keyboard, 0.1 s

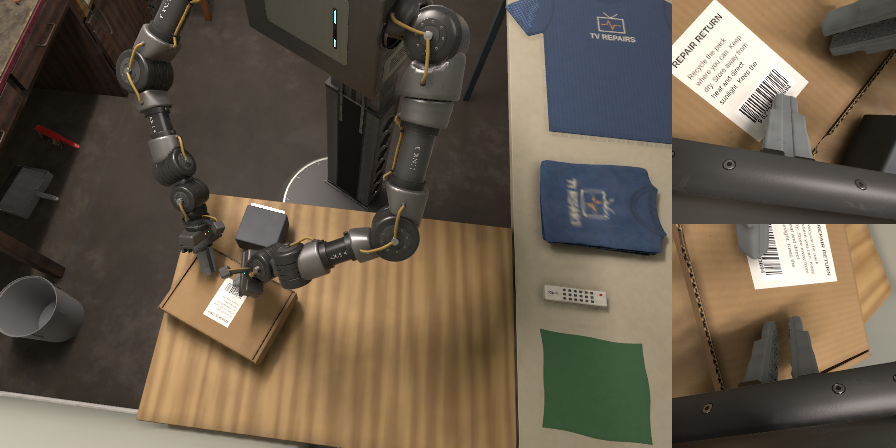R -331 1207 374, 14 69 -71, -40 -62 -68, 12. L -253 1211 338, -53 85 0, 0 0 100, 0. Base. Camera 1295, 1 92 39, 100 -1 0

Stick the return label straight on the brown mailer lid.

R> r7 L> r7
